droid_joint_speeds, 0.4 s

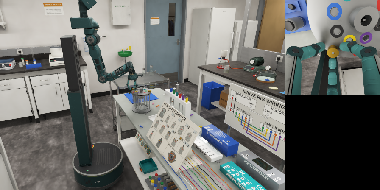R joints 14 4 117 41 -106 118, 407 -8 206, 1 0 -100, -42 -91 0, 36, tips 0 -26 152, 23 13 152, -23 13 153. Torso joints 836. Base. Camera 252 -1790 875, 12 92 -38, 99 -14 -2

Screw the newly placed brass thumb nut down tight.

[0.01, 0.01, -0.02, 0.01, -0.01, 0.00, 0.78, 0.000, 0.006, 0.000, -0.004, -0.003, 0.002, 0.010, -0.004, 0.000, 0.000, 0.000, 0.000, 0.000]
